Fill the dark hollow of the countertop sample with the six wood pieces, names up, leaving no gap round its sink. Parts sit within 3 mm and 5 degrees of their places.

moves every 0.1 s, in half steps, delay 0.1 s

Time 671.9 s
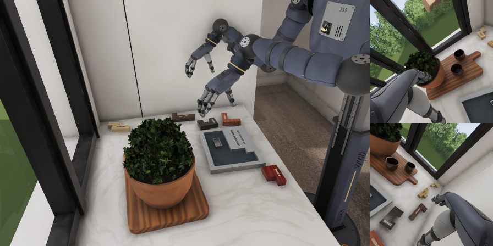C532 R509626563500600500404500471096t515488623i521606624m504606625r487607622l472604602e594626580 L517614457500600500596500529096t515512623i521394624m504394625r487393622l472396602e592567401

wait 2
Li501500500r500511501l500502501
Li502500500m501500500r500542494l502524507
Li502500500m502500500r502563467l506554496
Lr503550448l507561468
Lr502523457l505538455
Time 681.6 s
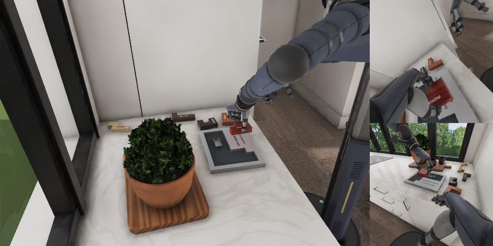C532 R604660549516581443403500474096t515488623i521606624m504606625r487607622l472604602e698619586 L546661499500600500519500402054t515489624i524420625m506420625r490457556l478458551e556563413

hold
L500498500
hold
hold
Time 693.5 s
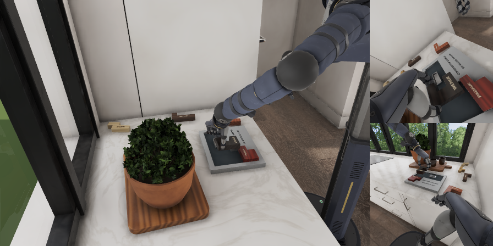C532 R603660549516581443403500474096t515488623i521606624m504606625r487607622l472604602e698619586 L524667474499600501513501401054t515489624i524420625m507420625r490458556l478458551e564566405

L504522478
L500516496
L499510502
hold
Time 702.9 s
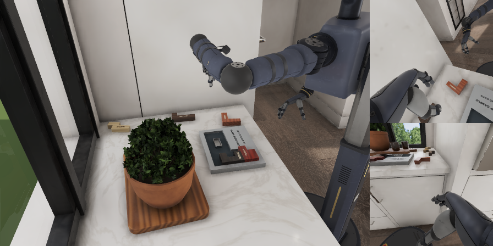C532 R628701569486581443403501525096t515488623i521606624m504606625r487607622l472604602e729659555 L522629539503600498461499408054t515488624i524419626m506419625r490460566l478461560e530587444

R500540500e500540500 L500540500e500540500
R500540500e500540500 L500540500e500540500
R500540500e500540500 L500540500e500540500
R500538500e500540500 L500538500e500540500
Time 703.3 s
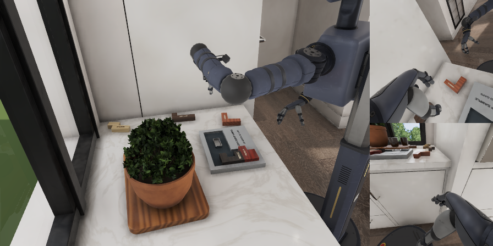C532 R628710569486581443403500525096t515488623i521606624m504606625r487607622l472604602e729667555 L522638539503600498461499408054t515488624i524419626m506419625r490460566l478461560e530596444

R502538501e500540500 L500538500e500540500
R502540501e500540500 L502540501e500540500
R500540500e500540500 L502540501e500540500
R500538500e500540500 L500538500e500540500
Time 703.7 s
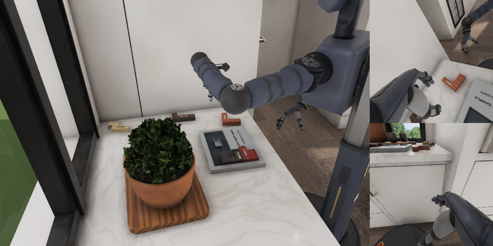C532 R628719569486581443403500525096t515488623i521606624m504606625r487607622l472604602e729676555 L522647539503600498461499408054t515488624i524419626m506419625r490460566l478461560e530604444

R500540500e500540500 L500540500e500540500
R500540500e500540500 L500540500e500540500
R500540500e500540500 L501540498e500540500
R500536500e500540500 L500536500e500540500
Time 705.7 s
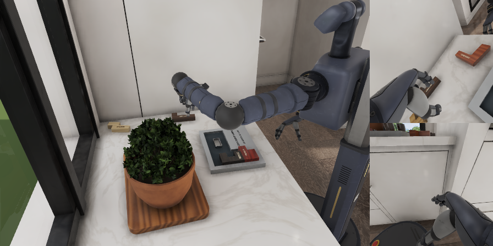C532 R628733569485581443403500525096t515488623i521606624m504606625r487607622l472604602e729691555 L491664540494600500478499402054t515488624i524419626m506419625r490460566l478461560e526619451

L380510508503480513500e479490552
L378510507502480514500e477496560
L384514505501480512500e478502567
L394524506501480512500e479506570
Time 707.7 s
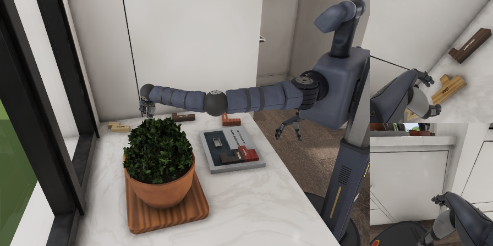C532 R628733569486581443403500525096t515488623i521606624m504606625r487607622l472604602e729691555 L444674542479598499505500400054t515487624i524419626m506419625r490460566l478461560e518621476

L503526499t500488500i500512500m500512500
L502532501t500489500m500511500
L500532500t500497500i500507500m500505500
L500524500t500496500m500504500
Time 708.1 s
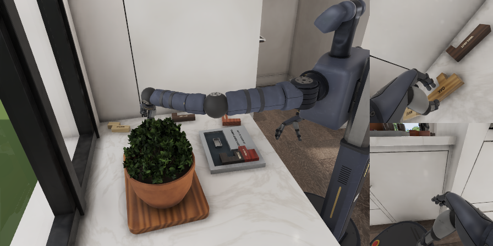C532 R628733569486581443403500525096t515488623i521606624m504606625r487607622l472604602e729691555 L445679542479598499506500400027t515474625i524431626m506432625r490460566l478461560e518623476

Lt500495498i500503499m500501499l501500499
Lt501490498i499503499m500503499r500500498l501500498
Lt502487497i499505498m500506498r500500497l501500497
Lm500507498r500500497
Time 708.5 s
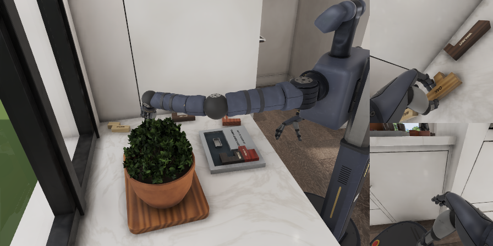C532 R628733569485581443403500525096t515488623i521606624m504606625r487607622l472604602e729691555 L445682542479598499506500400025t515474624i524434626m507434625r490460566l479461559e518625476

L500504500t502486497i499506499m499508498r500500497l500500498
Li499507499r500500497l500499498
Lt502484496i499507498m499508497
hold
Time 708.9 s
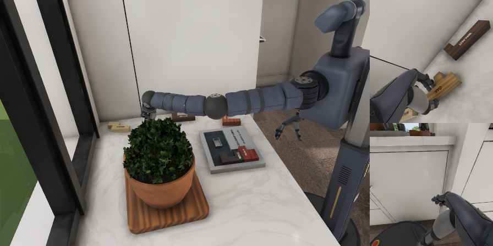C532 R628733569485581443403500525096t515488623i521606624m504606625r487607622l472604602e729691555 L445682542479598499506500400024t515473625i524434625m506434625r490460561l479460555e518625476

Lt502482495i499508498m500509497r500499498l500499498
Lt502481495m500510497
L500502500t503479494i499509498r500499498l500499498
L500490500m499511496r500499498l500499498
L501474498t503480494m499510496r500499498
L510444494500504500500t501487496i499506498m500507497r499499498l500499498
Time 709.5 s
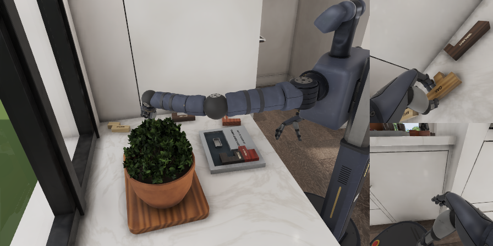C532 R628733569486581443403501525096t515488623i521606624m504606625r487607622l472604602e729691555 L445680542479598499505500400024t515473625i524434626m506435625r490458558l478458552e518624476

L526424484500512500500t501487497m500507498e507464468
L558432464500528500500r500499499
L589456446500544500500t501482495i499508498m500508497r500499499
L606480434501554498500t501480495i499509498m500510497
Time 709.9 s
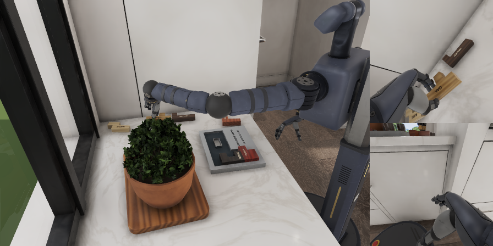C532 R628733569486581443403501525096t515488623i521606624m504606625r487607622l472604602e729692555 L456667535479598503486500401024t515474625i523434625m506435625r490457556l478458551e522619462

L611492430501556498500t501479494m500510496
L612500432499556497500t501480494
L613500433499558497500t501482495
L613500433501558498500t501483496i499508498m499509497
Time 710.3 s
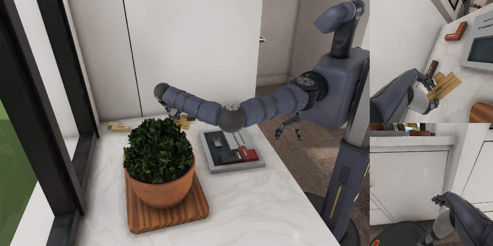C532 R628733569486581443403501525096t515488623i521606624m504606625r487607622l472604602e729692555 L477666523481598510452500413024t515473625i524434626m507434625r490457556l478458551e528621448

L612500432501556498500t501484496
R500500500 L610500432499556497500t501485496i499507498m499508497
L612498432499558497500
Re500498500 L612500432499558497500t500486496i500506498m500507497e546512452
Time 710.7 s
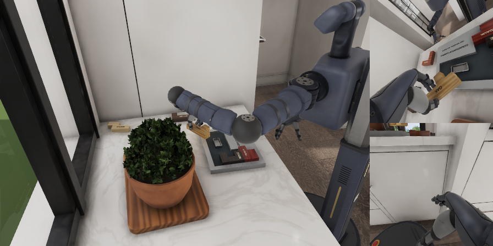C532 R628733569486581443403501525096t515488623i521606624m504606625r487607622l472604602e729692555 L505666507488598518417500444024t515474625i523434626m506435625r490457556l478458551e540623431

L611502434499556497500
L602504439499552497500
L590510444498546499500t501482495i499507498m499509497
L563516462498534499500t502480495i498508498m499510497
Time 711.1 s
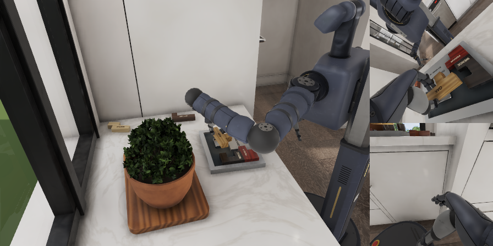C532 R628733569486581443403500525096t515488623i521606624m504606625r487607622l472604602e729691555 L525666495494598521403500476024t515474625i524434625m507434625r490457556l478458551e549625423

L535520479499520497500t502480494i498509498m499510496
L512518493
L504514497
L500510500t501482495m500510497
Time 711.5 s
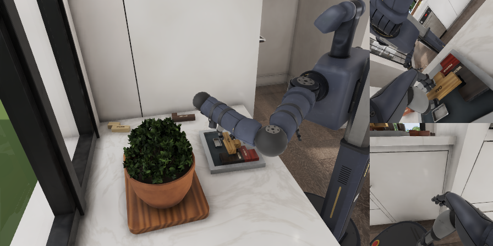C532 R628733569486581443403501525096t515488623i521606624m504606625r487607622l472604602e729691555 L532671491498598521401500488024t515473625i523434626m506434625r490457556l478458551e553625420

L500506500i499509498
Lt501483495m500509497
Li499508498
Lt500485496
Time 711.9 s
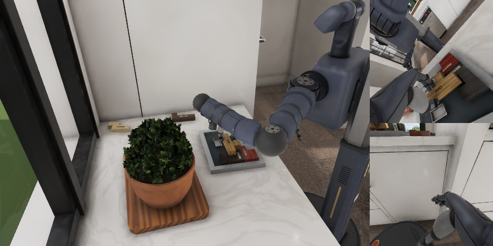C532 R628733569486581443403500525096t515488623i521606624m504606625r487607622l472604602e729691555 L531671491498598521401500488024t515473625i524434626m507434626r490457556l478458551e553625420

Li500507498m499508497
Lt500486496
L498500499498502499500i499506498
L496500500496504498500t501486497
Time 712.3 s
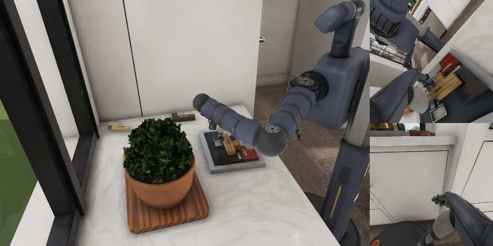C532 R628733569486581443403500525096t515488623i521606624m504606625r487607622l472604602e729691555 L531671491498598520401500488024t515474624i524434626m506434626r490457556l478458551e553625420

L496500500496504498500t501485496
Lt501482495i499508498m500509496
L500502500497500501500
L502506501t502481495
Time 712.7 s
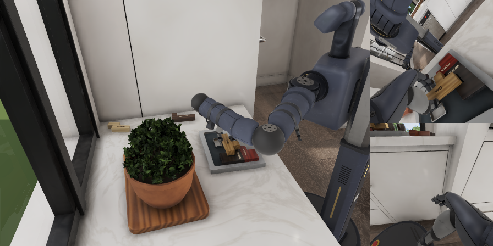C532 R628733569486581443403500525096t515488623i521606624m504606625r487607622l472604602e729691555 L531672491499598518401501490024t515474625i523434626m506435625r490457556l478458551e552625421

L502508501m500510497
L500506500
L500504500t501481495
Lt501482495
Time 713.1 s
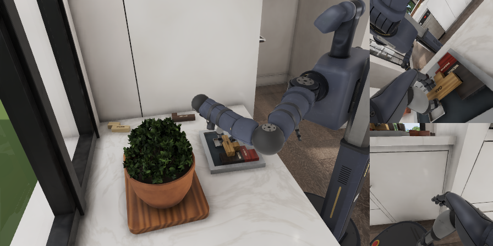C532 R628733569486581443403500525096t515488623i521606624m504606625r487607622l472604602e729691555 L531673491499598518401501490024t515473625i524434626m507434626r490457556l478458551e551624421

hold
Lt501484495m499509496
Lt501484496i499507498m499509497
hold
Lt501483496
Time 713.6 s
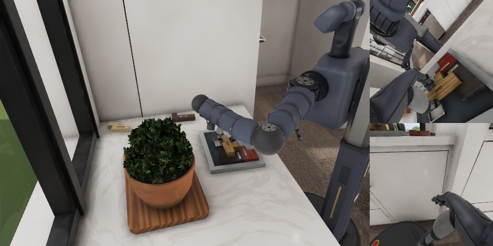C532 R628733569486581443403500525096t515488623i521606624m504606625r487607622l472604602e729691555 L531673491499598518401501490024t515474625i523434626m506435625r490457556l478458551e551624421

L501504498
L500508496500502500500
L500514496
L501518498t500484496
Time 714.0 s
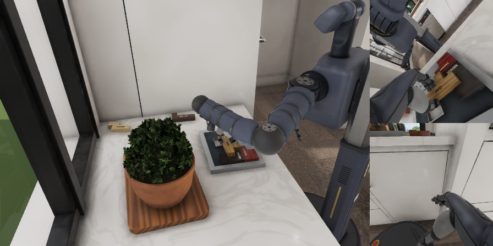C532 R628733569486581443403500525096t515488623i521606624m504606625r487607622l472604602e729691555 L531675491499598518400501491024t515473625i523434626m506435626r490457556l478458551e552624421

L502516501t500485496m500508497
L502512501i500506498
L500508500
L500506500t500486496
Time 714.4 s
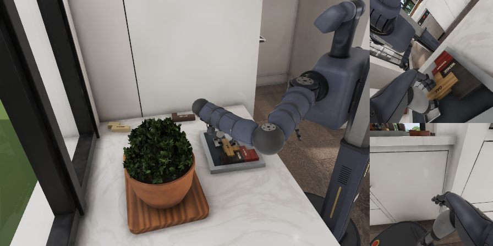C532 R628733569486581443403500525096t515488623i521606624m504606625r487607622l472604602e729691555 L531678490499598518400501491024t515474625i524434625m507434626r490457556l478458551e552624421

hold
Lt500484496i499507499m499509497
Lt501482495i499508498m499510496
Lt501481495
Lt501486496i499506498m500508497
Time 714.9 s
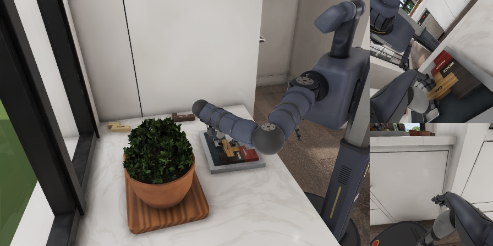C532 R628733569486581443403500525096t515488623i521606624m504606625r487607622l472604602e729691555 L531679490499598518400501491024t515474625i524434625m506435625r490457556l478458551e552624421

Lt500495499i500502500m500502499
L500498500t500501500i500499500m500499500
L500496500t500502500i500498500m500498500
Lt500503500i500497500m500497500
Lt500504500i500496500m500496500
Lt500507500i500492500m500491500r500502503l501502503
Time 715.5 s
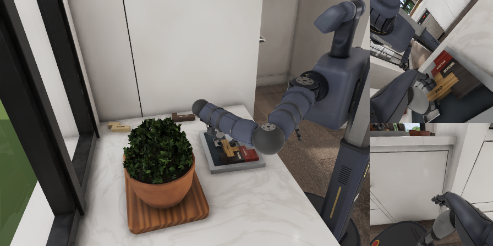C532 R628733569486581443403500525096t515488623i521606624m504606625r487607622l472604602e729691555 L531678490499598518400501491029t515476625i524432626m506432626r490457556l478458551e552624421

Lm500493500r500503504l501503504
Lr500501505l500501504
Lt500501500r500501503l500501502
L500494500t500505500i500495500m500495500l500500502e504508497
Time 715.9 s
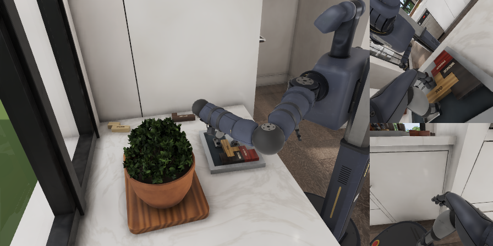C532 R628733569486581443403500525096t515488623i521606624m504606625r487607622l472604602e729691555 L531678490499598518400501491044t515483625i524424626m506424626r490459561l478460555e552624421

L500480500t500513500i500487500m500487500r500500502
L505464498498490499500t500521500i499480500m500479500r500500502l500500502
L513446497496472498500t500522499i499480500m500475500r500500502
L521442495494452499500t500517498i499487499r500500502l501500502
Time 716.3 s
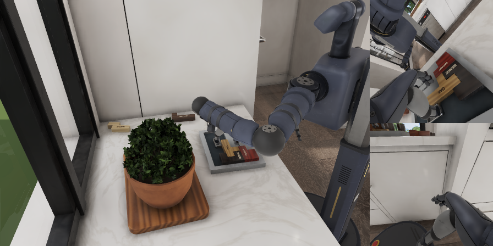C532 R628733569486581443403501525096t515488623i521606624m504606625r487607622l472604602e729691555 L532673490498599517401501485078t515499625i524407626m506407626r490460563l478460557e554625419

L529458490490434497500i500492498m500491499r500500502
L533474487487422494500i500496499r500500502e573512460
L533482487488418492500l500500501e581512462
L530484488491420491500e583506467
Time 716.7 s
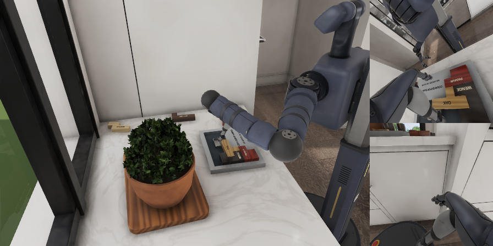C532 R628733569486581443403500525096t515488623i521606624m504606625r487607622l472604602e729692555 L537665488495599509416500445096t515512623i523399626m506394625r490460565l479460559e565627413

L529484490494424490500e583502472
L524488492495436493500
L517492493496456494500
L509494495498476495500
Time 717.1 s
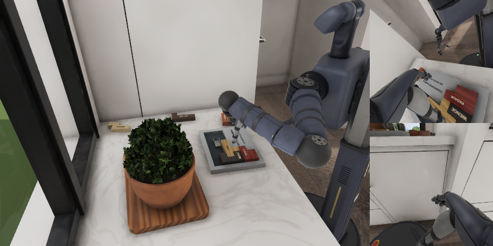C532 R628733569485581443403500525096t515488623i521606624m504606625r487607622l472604602e729692555 L543661485498600500462500408096t515512623i523394624m506393625r490460566l478460559e584627407

L503498499499490497500
hold
hold
hold
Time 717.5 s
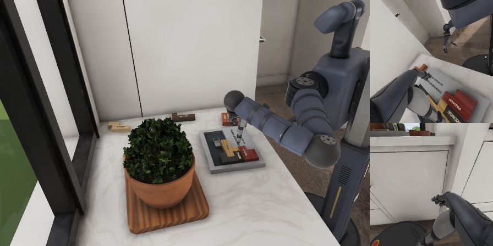C532 R628733569486581443403500525096t515488623i521606624m504606625r487607622l472604602e729692555 L544661485500600500469500405096t515512623i523394624m506393625r490460566l478460559e585627407

B500500498
B500500490
B500500478
B500500466
B500500455
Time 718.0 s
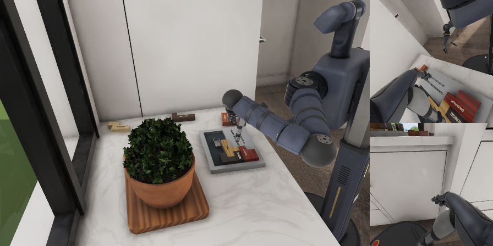C532 R630733570484581443404501528096t515488623i521606624m504606625r487607622l472604602e730692553 L543661488500600500466500406096t515512623i523394624m506393625r490460566l478460559e582627409

R502500501 L501500503 B500500446
B500500438
B500500431
L499500502 B500500426
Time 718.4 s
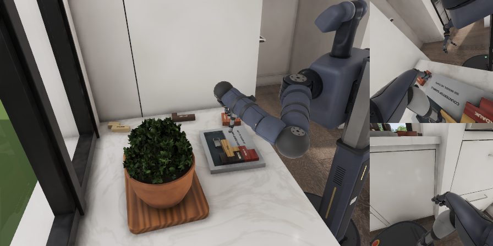C532 R639733573475581447410500543096t515488623i521606624m504606625r487607622l472604602e736692540 L541661506500600500451500413096t515512623i523394624m506393625r490460566l478460559e567627421

B500500423
B500500423
B500500423
B500500426
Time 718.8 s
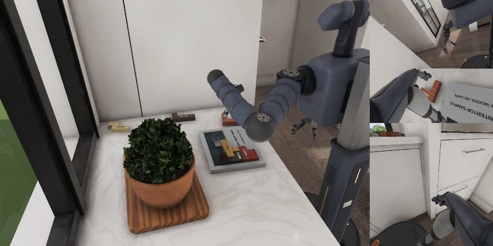C532 R655733574462581455423500564096t515488623i521606624m504606625r487607622l472604602e740692516 L543661535500600500431500428096t515512623i523394624m506393625r490460566l478460559e544627450

B500500430
B500500437
B500500444
B500500454
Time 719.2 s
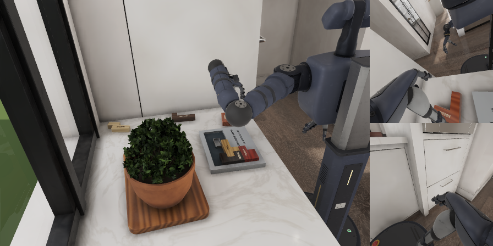C532 R668733573454581463438500579096t515488623i521606624m504606625r487607622l472604602e739692499 L550661557500600500418500443096t515512623i523394624m506393625r490460566l478460559e534627472

B500500464
L499500497 B500500476
B500500488
L499500497 B503500502
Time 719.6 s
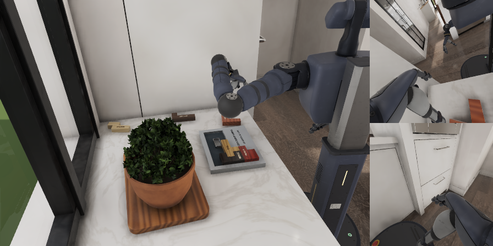C532 R674733571451581468446500584096t515488623i521606624m504606625r487607622l472604602e738692493 L555661567500600500413500451096t515512623i523394624m506393625r490460566l478460559e532627481

R499500502 B510500517
B520501533
R498502504 L498500504 B530501548
B538502559
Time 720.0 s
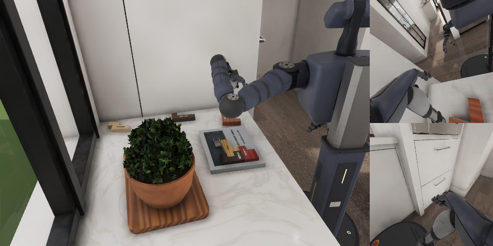C532 R671733576452581466442500582096t515488623i521606624m504606625r487607622l472604602e739692501 L553661565500600500415500448096t515512623i523394624m506393625r490460566l478460559e534627480

B543502566
B544503570
B544503569
R498498499 L499500497 B541503565
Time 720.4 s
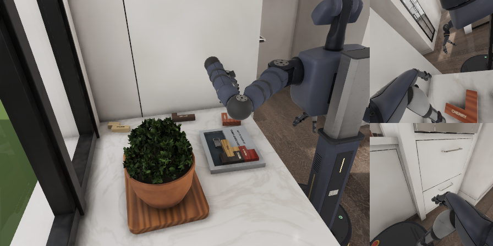C532 R655733599461581456426500567096t515488623i521606624m504606625r487607622l472604602e737692544 L541661563500600500428500430096t515512623i523394624m506393625r490460566l478460559e543627473

B536502555
L501500498 B528501543
B519501528
R504500497 L503500499 B509501514
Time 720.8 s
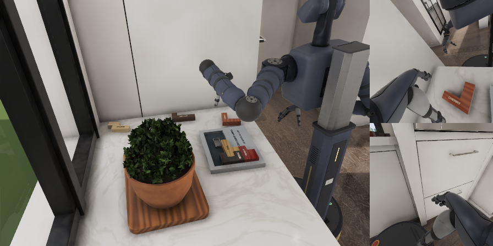C532 R641733611468581451417501556096t515488623i521606624m504606625r487607622l472604602e732692565 L534661559500600500439500421096t515512623i523394624m506393625r490460566l478460559e548627472

hold
L503498499
hold
hold
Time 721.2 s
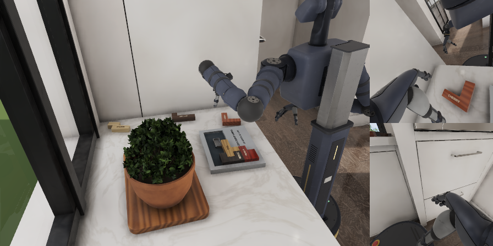C532 R639733613469581450416500554096t515488623i521606624m504606625r487607622l472604602e731692569 L534661559500600500441500419096t515512623i523394624m506393625r490460566l478460559e549627472

L483502498500492500500 B500500500
L464502496500482500500
L433502491500468500500
L403504488500454500500
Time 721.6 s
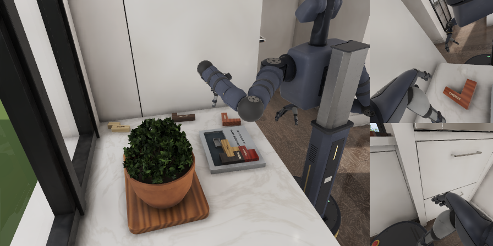C532 R639733613469581450416500554096t515488623i521606624m504606625r487607622l472604602e731692569 L528661558500600500449500414096t515512623i523394624m506393625r490460566l478460559e549626471

L383506484500446500500
L374508484499440502500e488494507
L370506483499438502500e482492509
L370506483499438502500e477488515
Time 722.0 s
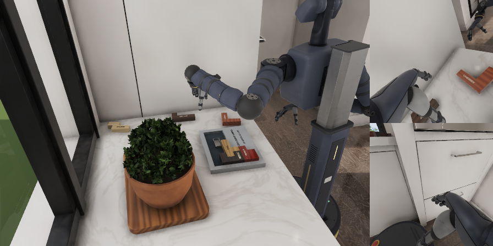C532 R639733613469581450416500554096t515488623i521606624m504606625r487607622l472604602e731692569 L503662555501600500488500401096t515512623i523394624m506393625r490460566l478460559e546624473

L369506484499438502500e469488518
L369506484501438503500
L369506484501438503500
L370506483499438502500
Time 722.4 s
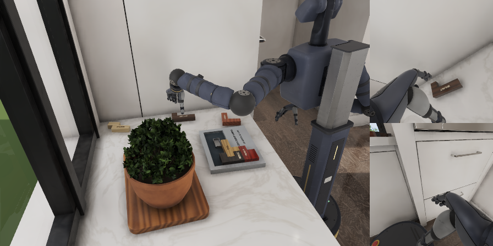C532 R639733613469581450416500554096t515488623i521606624m504606625r487607622l472604602e731692569 L478664551501600500528500404096t515512623i523394624m506393625r490460566l478460559e541622476

L369506484499438502500
L369506484499438502500
L369506484498438504500
L368506486498438504500
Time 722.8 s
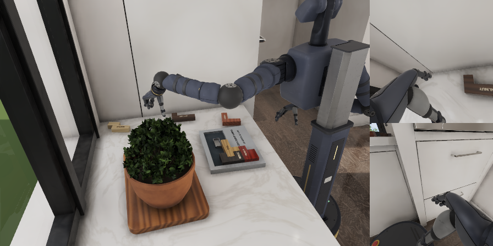C532 R639733613469581450416500554096t515488623i521606624m504606625r487607622l472604602e731692569 L447665547501600500572499430096t515512623i523394624m506393625r490460566l478460559e527618488

L368506486499438502500
L371508485499438502500
L385516488498444504500
L400526491498452504500
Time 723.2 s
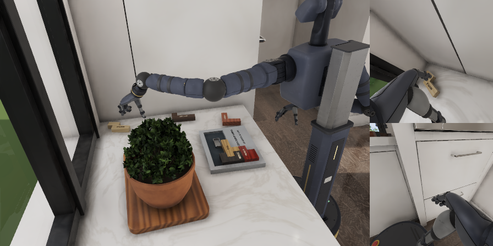C532 R639733613469581450416500554096t515488623i521606624m504606625r487607622l472604602e731692569 L419667543501600500595499469096t515512623i523394624m506393625r490460566l478460559e514620507

L434532494499466502500
L468532497499482502500
L488520496
L496508498
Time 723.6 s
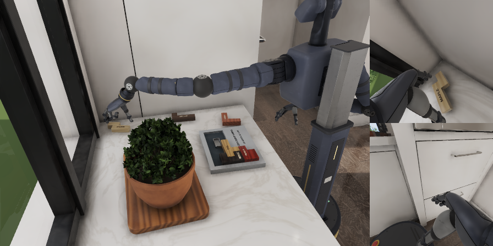C532 R639733613469581450416501554096t515488623i521606624m504606625r487607622l472604602e731692569 L407674542501600500599499489096t515512623i523394624m506393625r490460566l478460559e509624520

hold
hold
hold
hold
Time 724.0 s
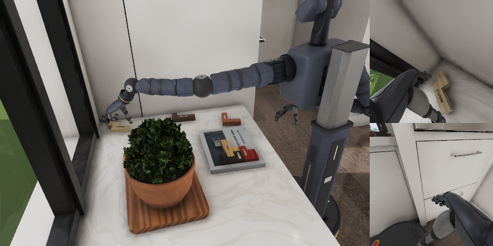C532 R639733613469581450416501554096t515488623i521606624m504606625r487607622l472604602e731692569 L407674542500600500599500489096t515512623i523394624m506393625r490460566l478460559e508624520

L502506501
L501516503
L500526504
L500530504
